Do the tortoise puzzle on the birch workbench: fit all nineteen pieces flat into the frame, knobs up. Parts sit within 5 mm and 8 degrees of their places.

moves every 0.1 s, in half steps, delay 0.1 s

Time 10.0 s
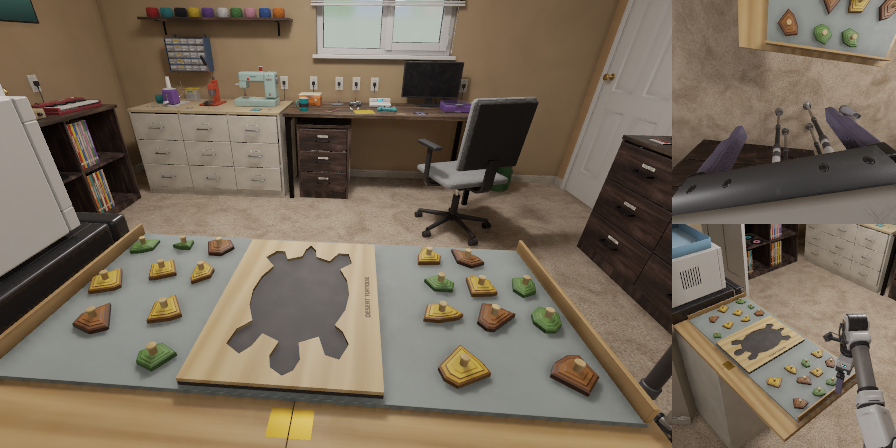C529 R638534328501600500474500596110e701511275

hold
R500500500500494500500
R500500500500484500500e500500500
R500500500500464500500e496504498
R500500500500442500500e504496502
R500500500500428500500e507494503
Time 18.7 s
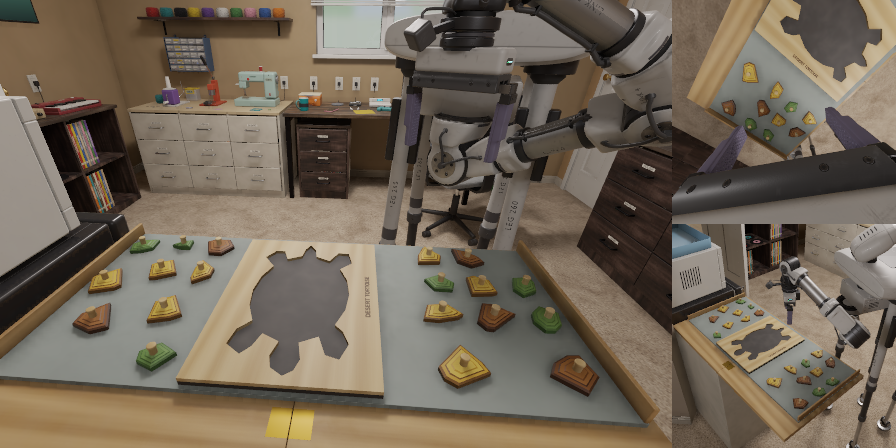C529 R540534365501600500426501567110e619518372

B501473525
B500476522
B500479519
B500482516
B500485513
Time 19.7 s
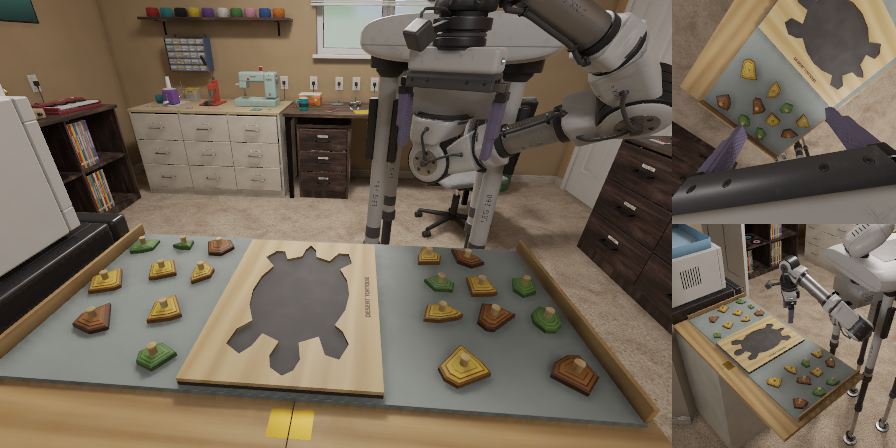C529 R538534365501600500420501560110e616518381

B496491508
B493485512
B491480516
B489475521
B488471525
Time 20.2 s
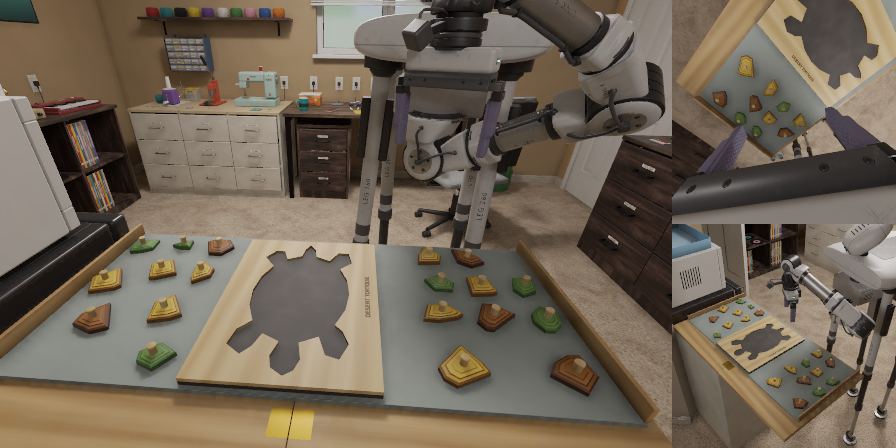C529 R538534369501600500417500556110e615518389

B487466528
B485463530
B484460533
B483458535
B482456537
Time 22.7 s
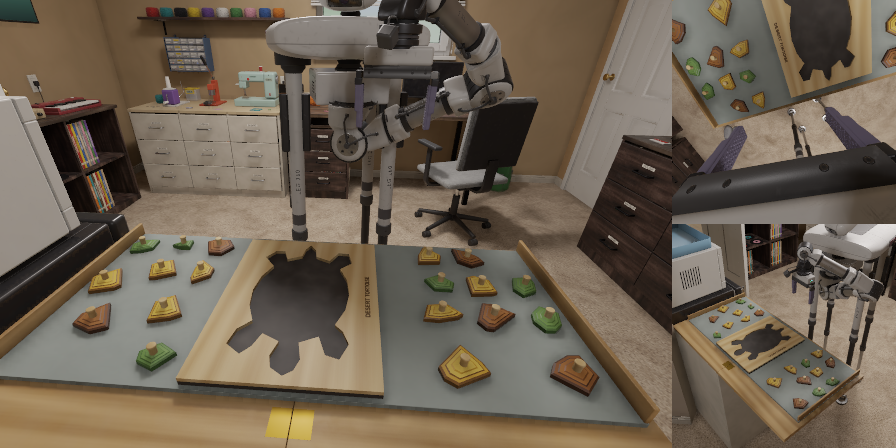C529 R526534403501600500401501517110e588518452

hold
R503504498500498500460
R510510494500496500460
R519524485500494500460
R526540481500492500500e512508523
R535562473500488500500e515504538
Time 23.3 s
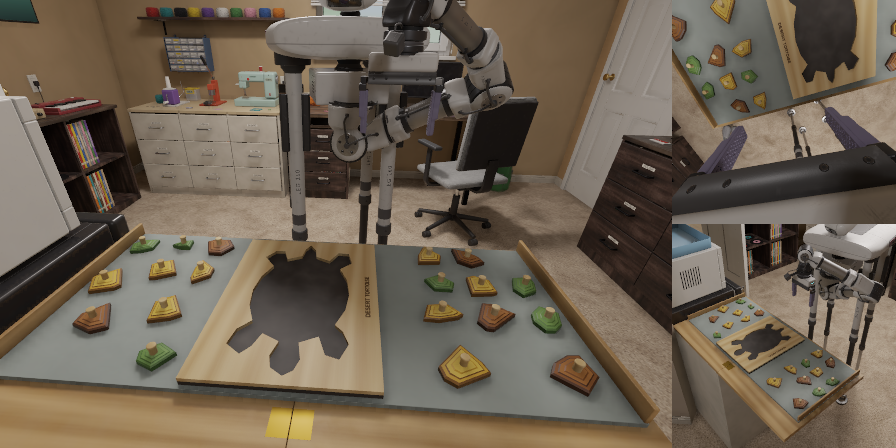C529 R530539401501600501401500513095e590520454

R542578469498486501460e520520532
R545590467498484501460e525544517
R547594466500484500460e524548511
R545594467500484500460
R545594467499484498460
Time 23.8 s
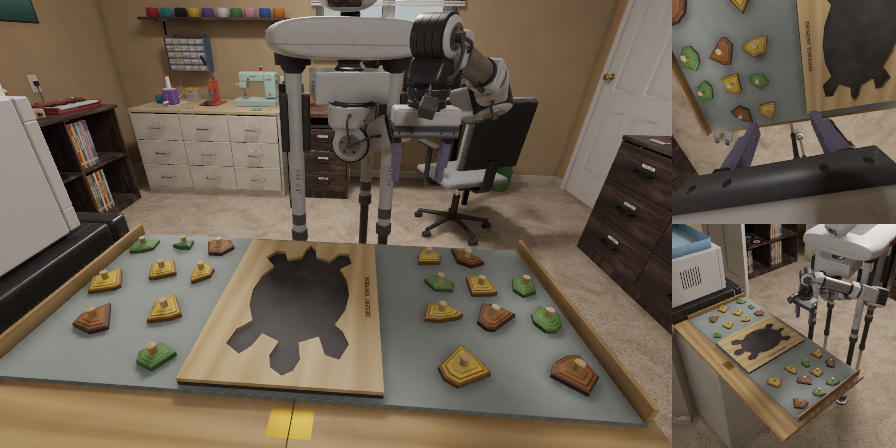C529 R541561392500600501400500499061e595529459

R545596467497484499469e510516520
R546594468500486500500e507510519
R546592468500486500500e511526510
R542592469498486501500e512542500
R535582473497486499500e510540496
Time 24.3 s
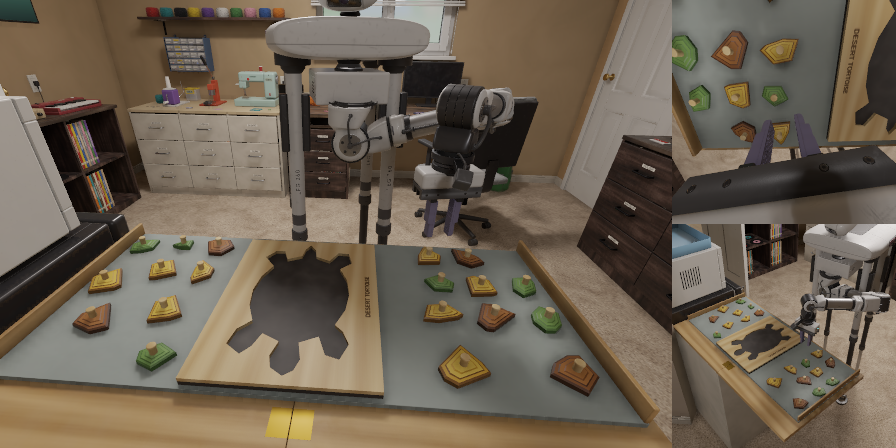C529 R552586384499600501401500486030e598536461

R529566479499490498500e508532497
R519546485499494498500
R510528494
R503512498
hold
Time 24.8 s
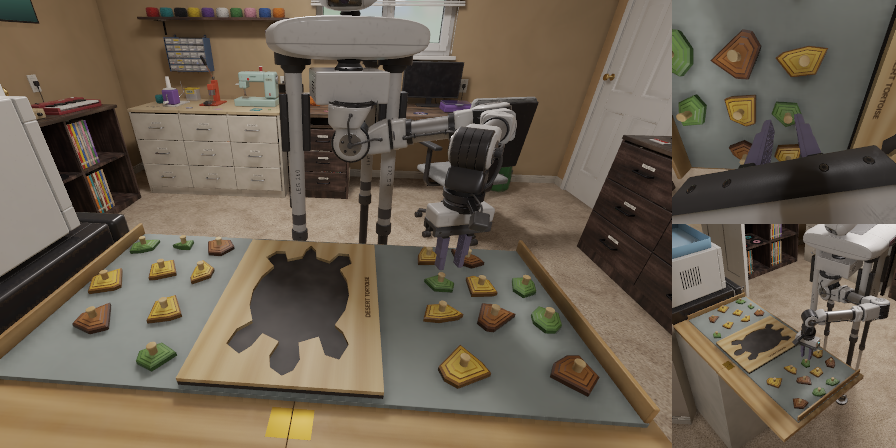C529 R556597381500600500402500481030e599542461

R500500500
hold
R499500503
R495500508501500502500
R491500513
R493508511
R495518508
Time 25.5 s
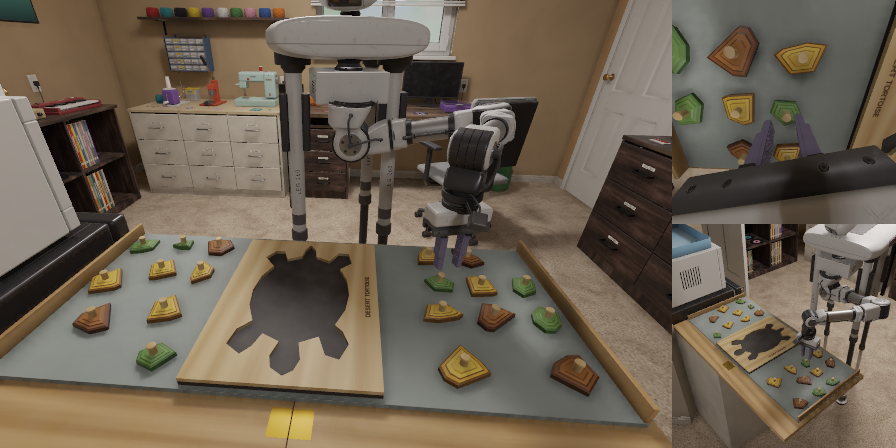C529 R555597383500600500402500481030e600542462

R498532504
R498540501
R502536499
R500526500
R500512500
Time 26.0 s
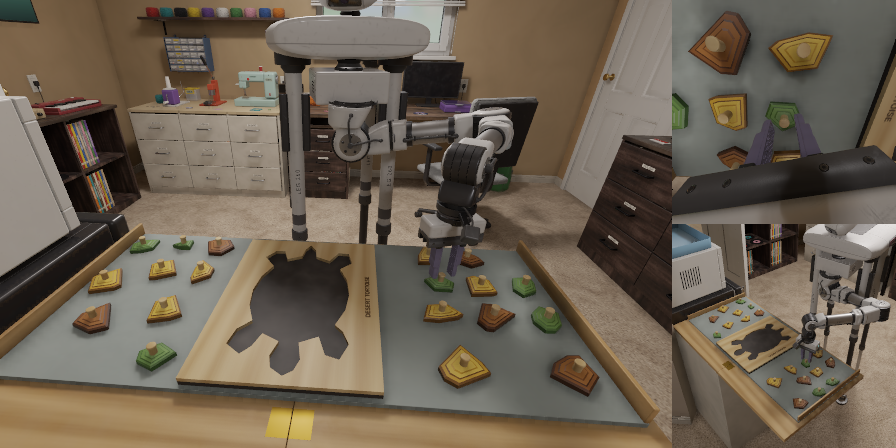C529 R555605384499600500402500481030e600546462

hold
hold
R500500500500500500471
hold
hold
hold
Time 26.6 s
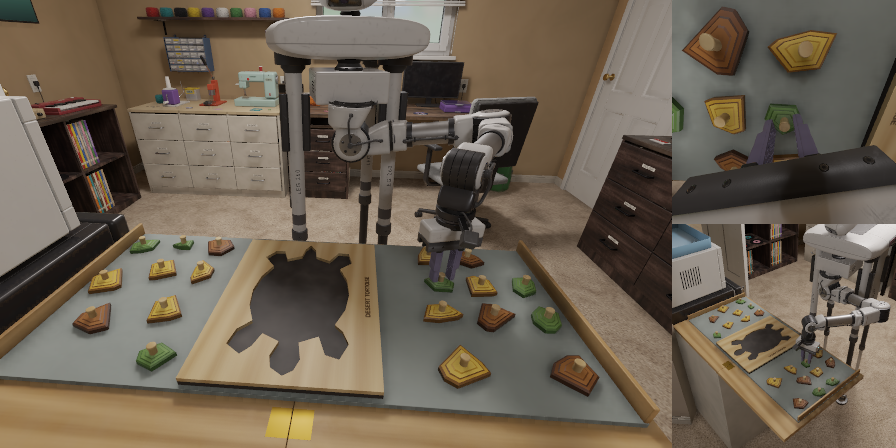C529 R555606384500600500402500481014e600546462

hold
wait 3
R500490500
R500476500
R497454502500494500500
R489442505500488500500
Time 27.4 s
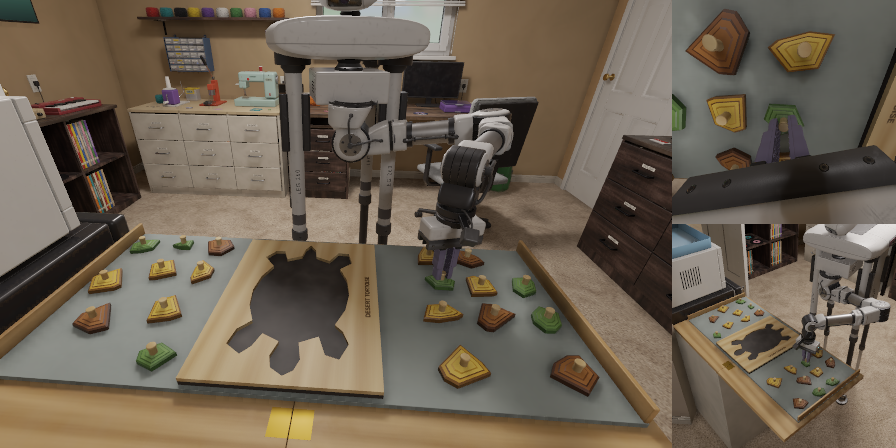C529 R555603384500600500402500481013e600544462

R473446510503472501500
R456462513503456501500
R436480519500436500500
R421492524500422500500
R412498530500412500500
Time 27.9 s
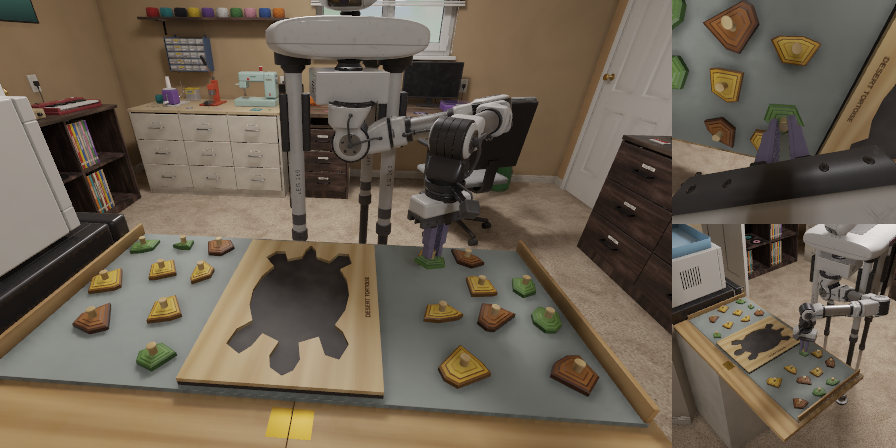C529 R544593387500600501416500446013e597534459

R411500531501408502500
R411502531501406502500e481480462
R408502530501406502500e485504450
R409500529500406500500e482504445
R412500530500408500500e475498442
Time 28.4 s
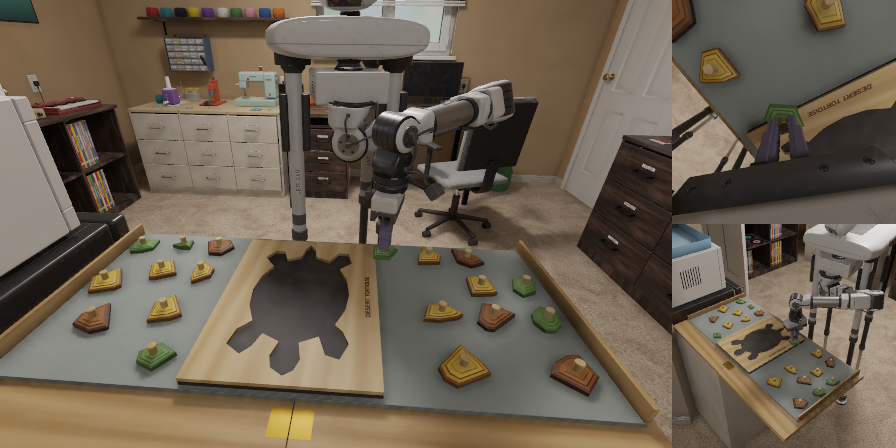C529 R521593395500600501481501402013e592529448

R422500526500418500500e476498447
R435500520498432501500e475492457
R455506515500452500500e482502464
R473514510501470502500e495524473
R488528503501486502500e502534480
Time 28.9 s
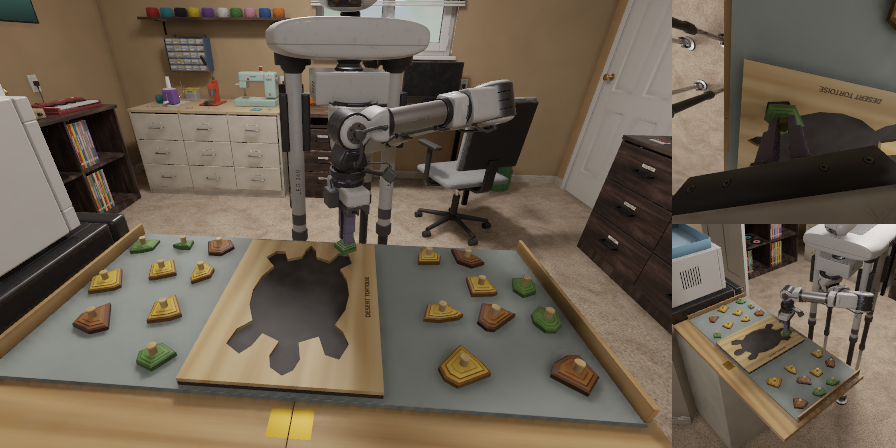C529 R505593401501600501539501408013e587530437

R496536500e502524489
R500532500e500516493
R500524500
hold
hold
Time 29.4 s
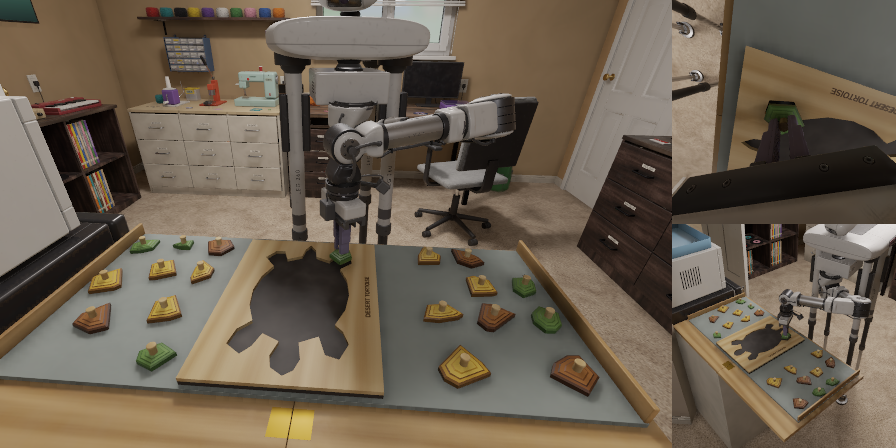C529 R504600401500600501543501410013e587534435

hold
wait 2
R500502500
R501504502499500498500
R501504502
R501506502
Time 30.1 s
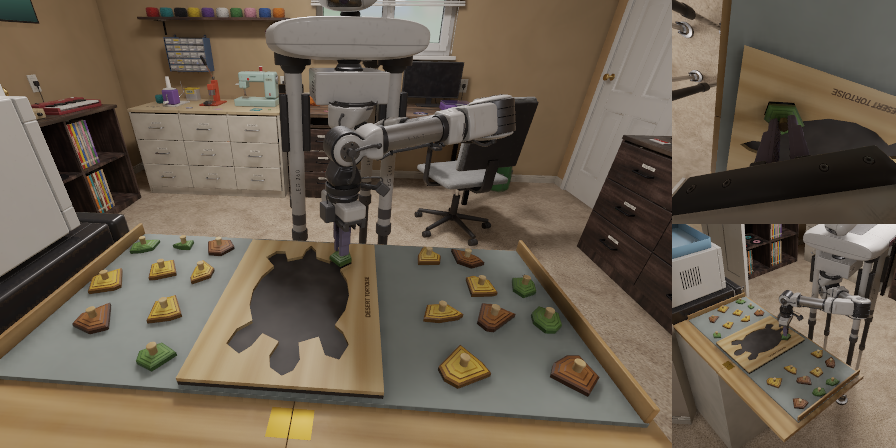C529 R504601401501600501543500410013e587534435

R500506500
R500508500
R500508500
R500508500
R500508500
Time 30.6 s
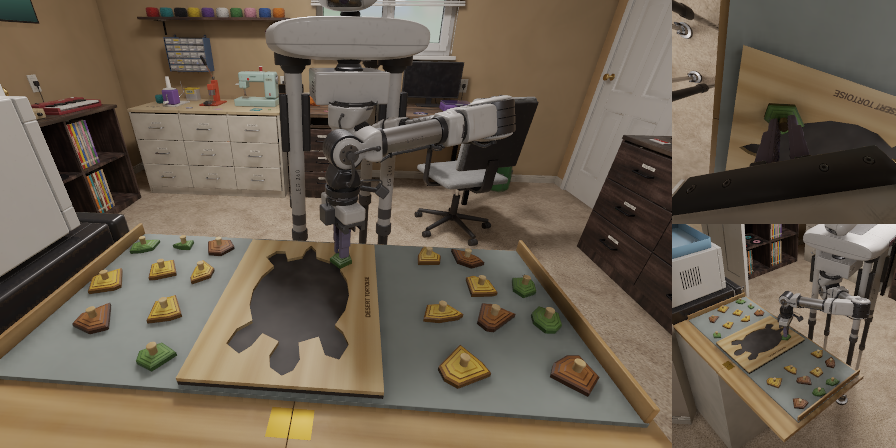C529 R504603401501600501543501410013e587535435

R500506500
R500504500500500500516
hold
hold
hold
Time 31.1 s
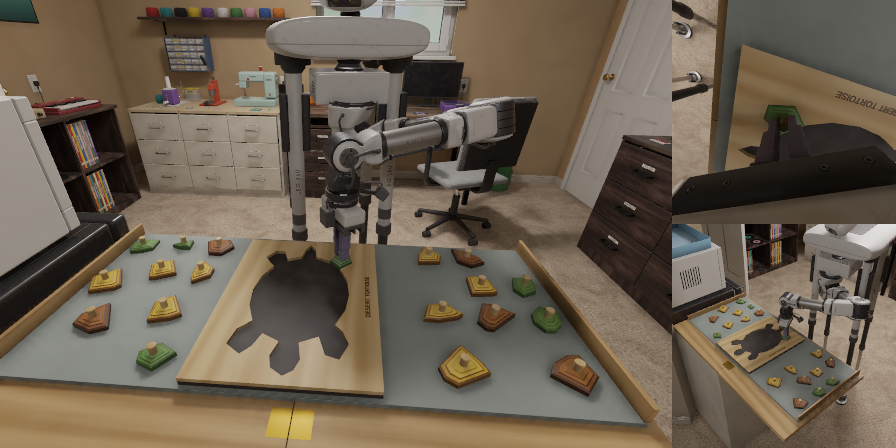C529 R504604401500600501543501410013e587535435

hold
hold
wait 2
R500490500
R502478499
R508460497
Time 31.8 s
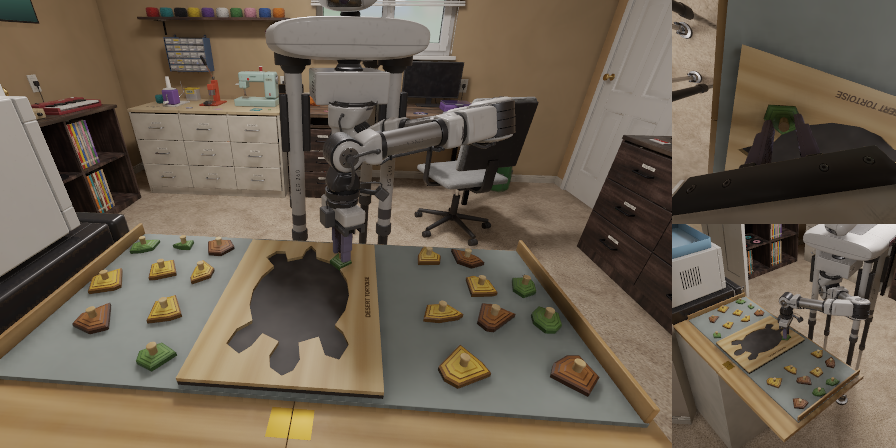C529 R504602401501600501543501410029e587534435

R516452495
R537462484
R560478471500498500500
R589492460
R607496451500498500500
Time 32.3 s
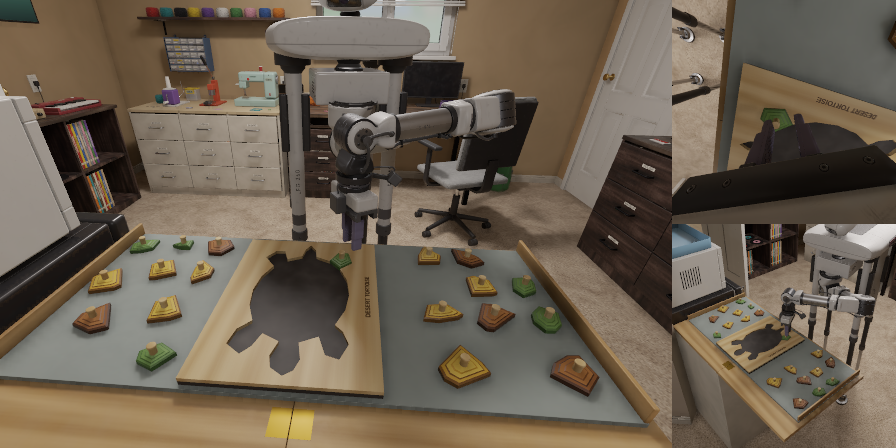C529 R514594397500600501543501410029e592534444

R619500446500496500500
R623500443
R626500444
R626500444499498498500
R623500443499496498500
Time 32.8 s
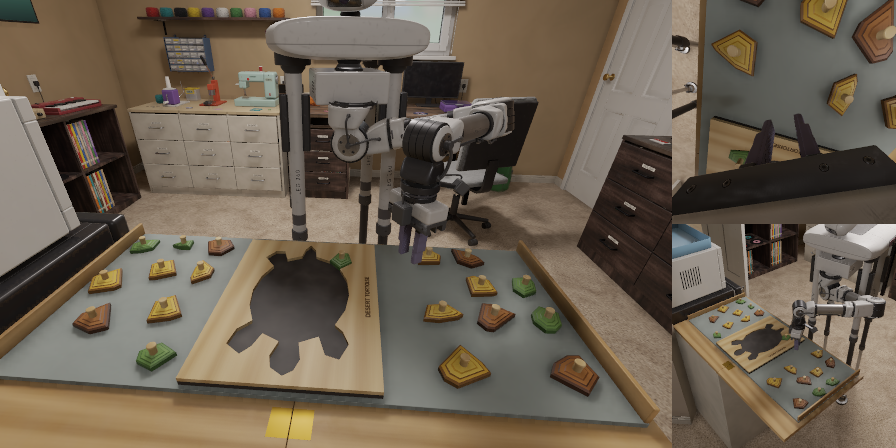C529 R544594383500600501545501411029e598539456

R623500443
R624500442499498498500
R624500442499498498500
R620500443499496498500
R612502445
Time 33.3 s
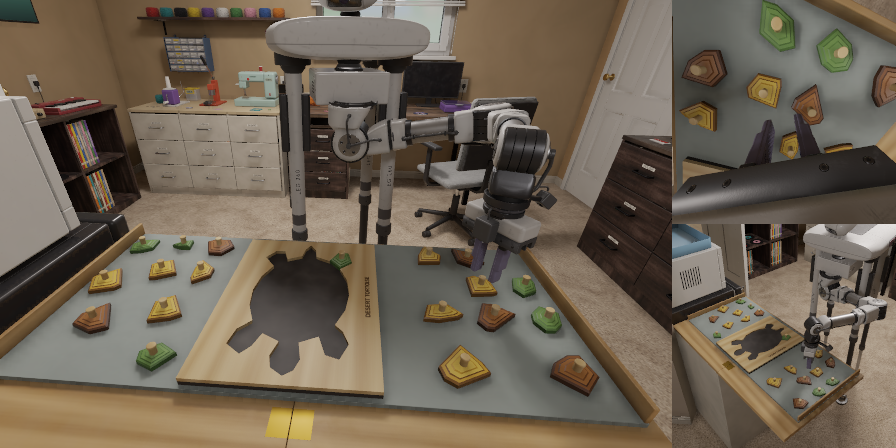C529 R576594368500600501547501412029e598542454

R596510453
R576516463
R548516474499498498500
R525512484
R509506492
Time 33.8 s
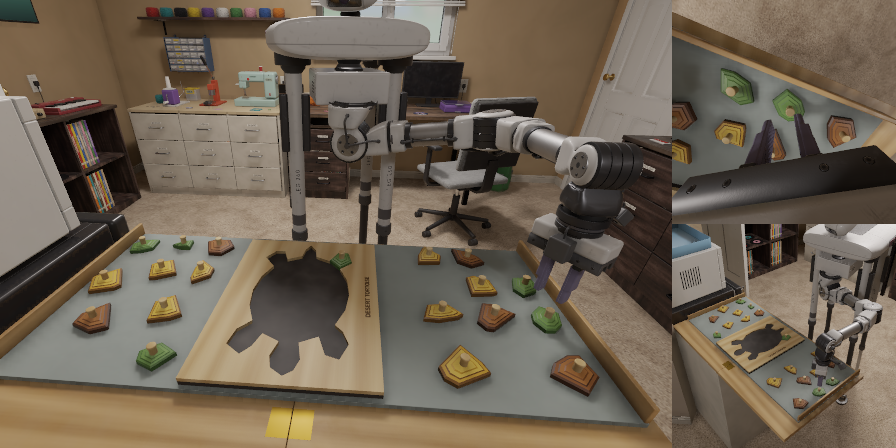C529 R596597359500600501549501413029e596545448

hold
hold
R498500501
R500502500
R499510498
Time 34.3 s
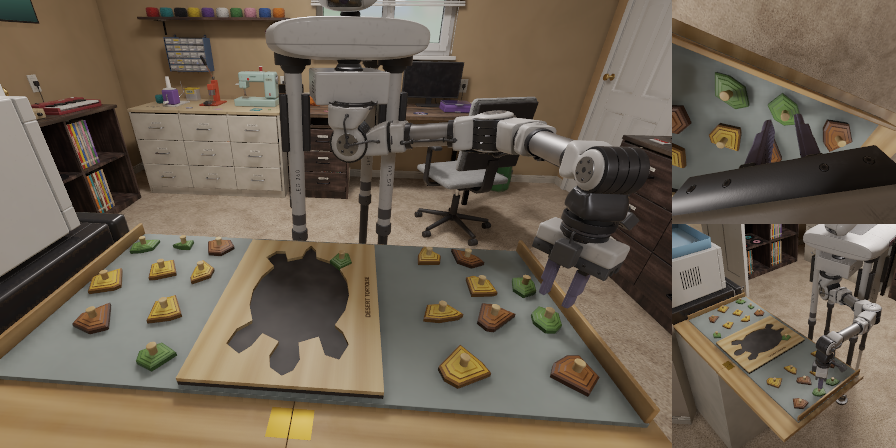C529 R596597358500600501549500413029e596545448

R498520497
R495530496
R498536497
R499532498
R500524500
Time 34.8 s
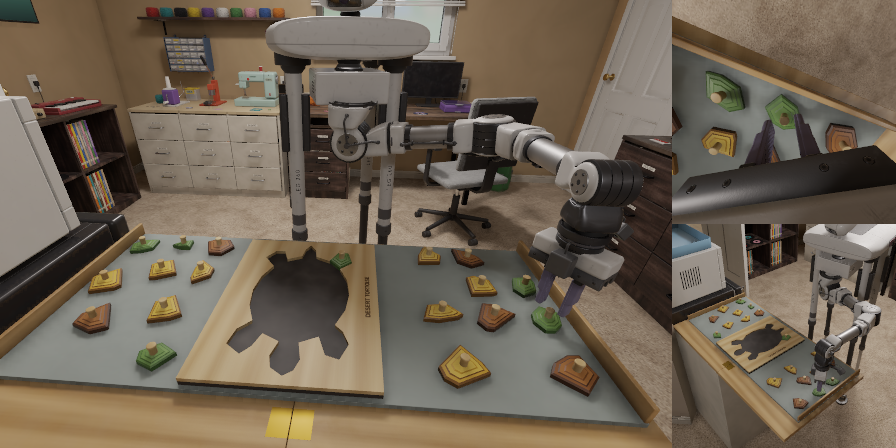C529 R596604358500600501549500413029e597548448

hold
hold
hold
R500500500500500500471
hold
hold
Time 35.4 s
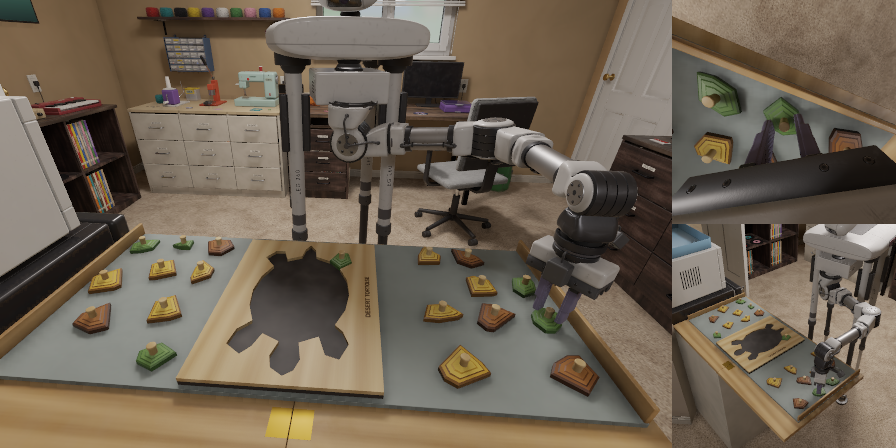C529 R596606358500600501549500413028e597549448

hold
hold
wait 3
R500490500
R499476498
R494454499
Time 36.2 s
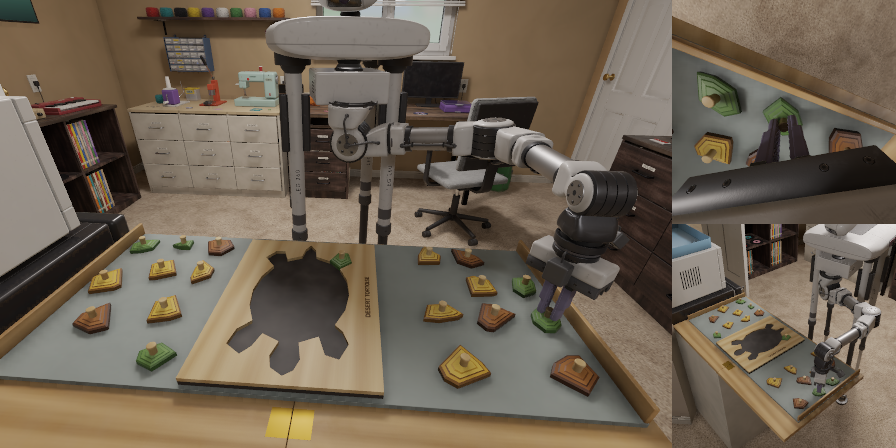C529 R596605358500600501549500413013e596548448

R482442497501498502500
R460444492500496500500
R436458489500492500500
R408478482500488500500
R387492479501484502500
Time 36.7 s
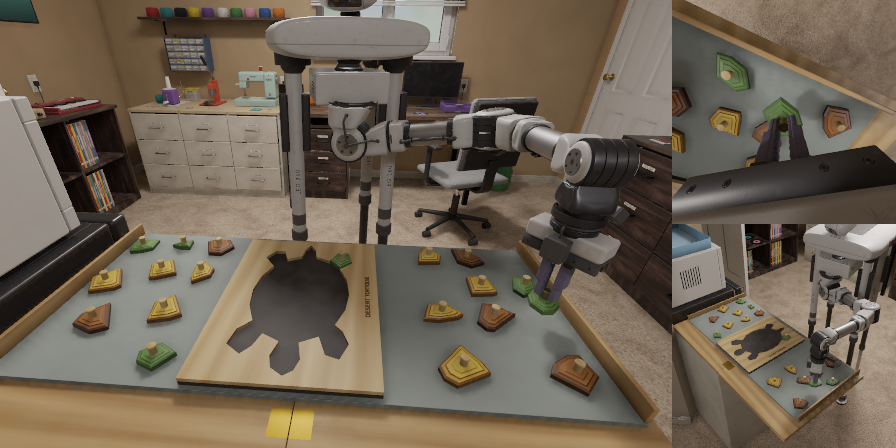C529 R586593356500600501553500415013e594541445

R372500474500484500500
R368502475500482500500
R368500475500482500500
R368500475501482502500
R368500475500482500500
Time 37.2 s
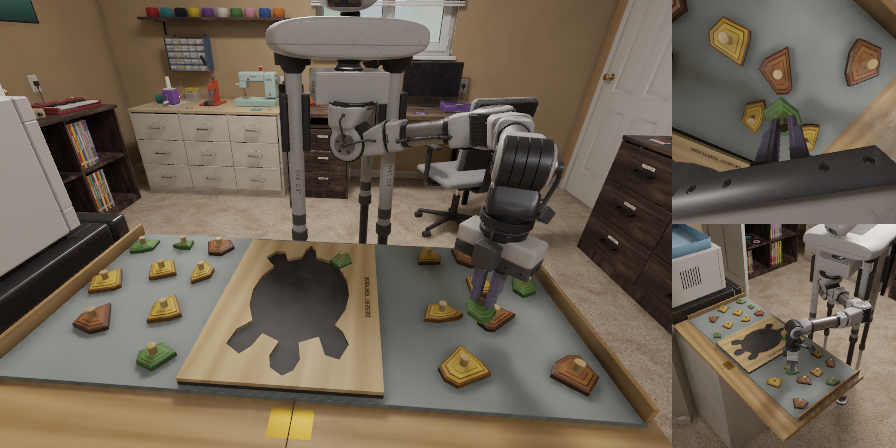C529 R554592350501600501565500424013e586539431

R366500476500482500500e450498437
R366500476498482501500e444498434
R368500475498482501500e439502434
R369500477500482500500e430496435
R368500475500484500500
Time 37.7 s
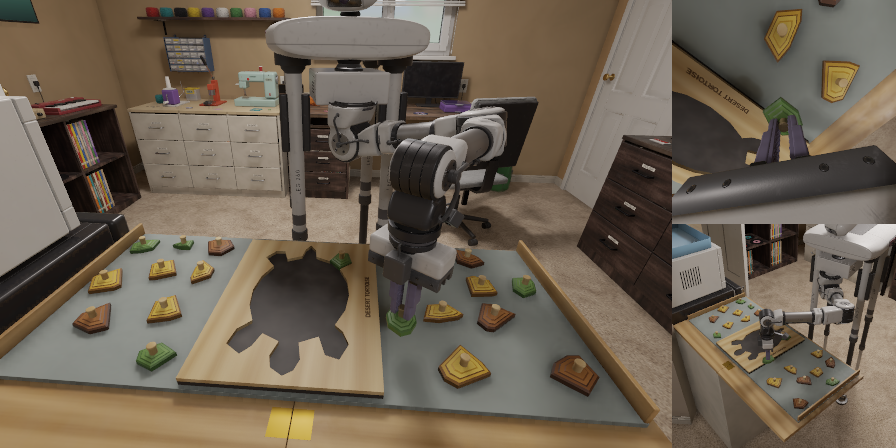C529 R520592344501600501577500436013e571538414

R368500475500484500500
R372498477499482503500
R386500480498484501500
R407500483498488501500
R436506489500492500500
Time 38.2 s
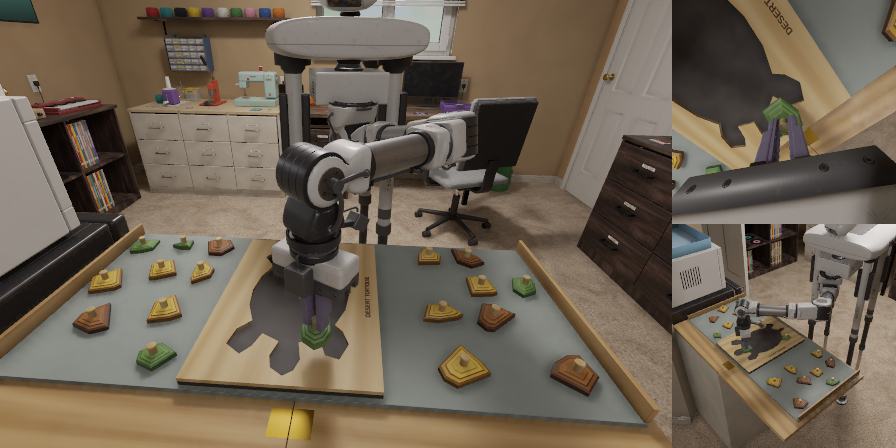C529 R488592338501600501585500447013e550537401

R461514491500494500500
R482528495
R494536499
R500534500
R500524500
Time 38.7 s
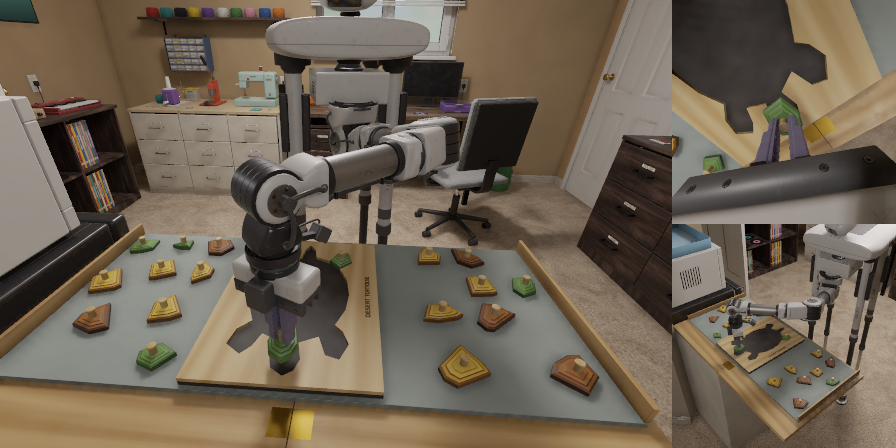C529 R481598337501600501587500450013e546540398

R500512500
hold
hold
hold
R500502500
R502504499
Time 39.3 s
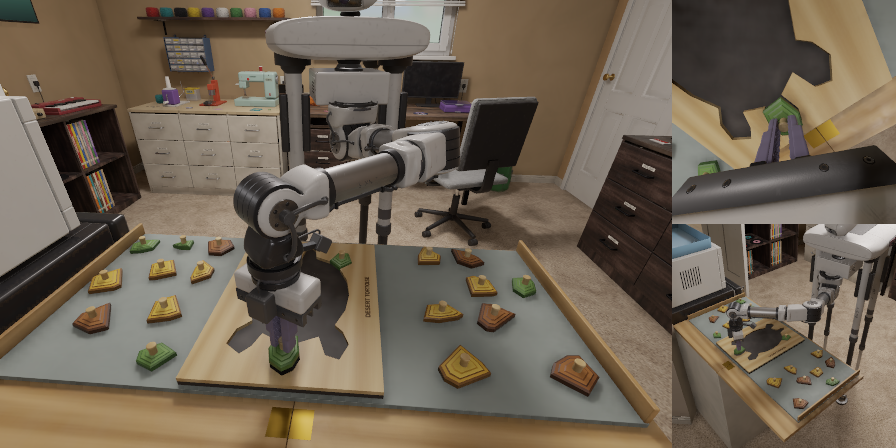C529 R481601337501600501587500450013e546541398

R502506499
R502508499
R500508500
R500508500
R500508500
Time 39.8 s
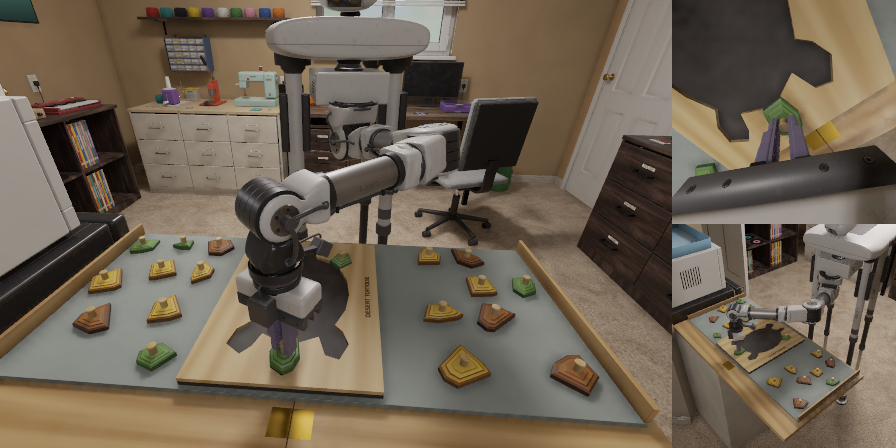C529 R481603336501600501587500450013e546542398

R500508500
R500508500
R500506500499500498516
hold
hold
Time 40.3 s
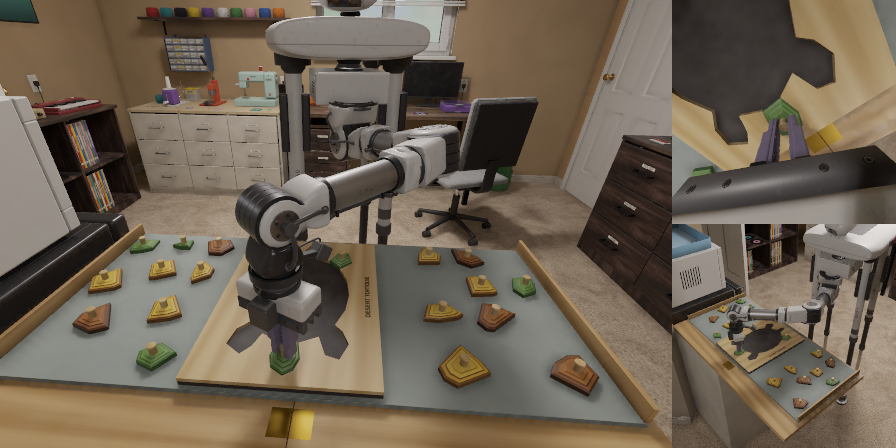C529 R481604336501600500587499450013e546543398

hold
hold
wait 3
R500490500
R498478501
R494460502
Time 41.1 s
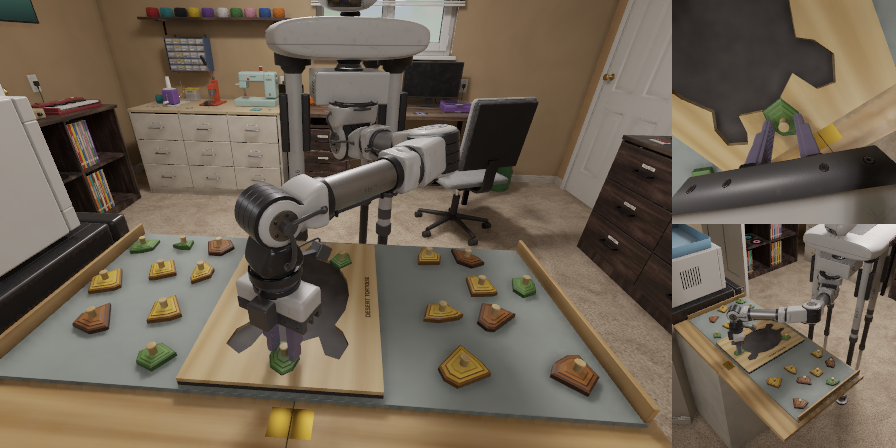C529 R481603336502600500587499450029e546542398

R485452502500498500500
R463460502500494500500
R443478503500492500500
R417492503501488502500
R399498505501486502500
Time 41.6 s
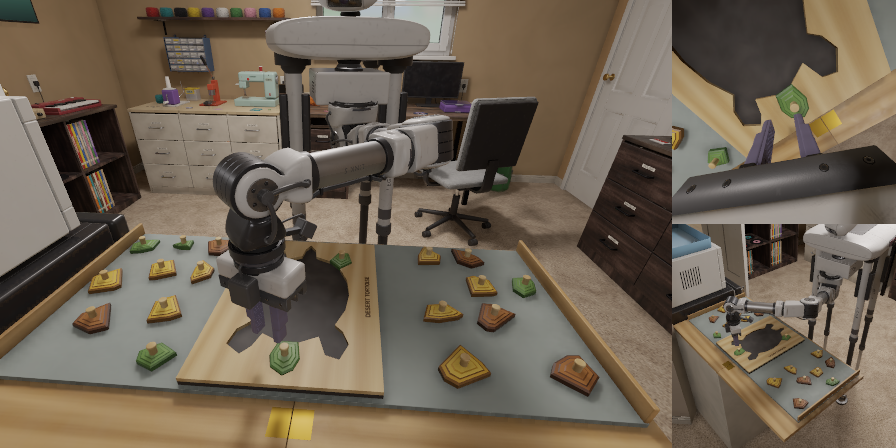C529 R472594337501600500589499454029e537538396

R386500506500484500500
R383500506498484501500
R383500506498484501500
R389502504500484500500
R405510503500486500500
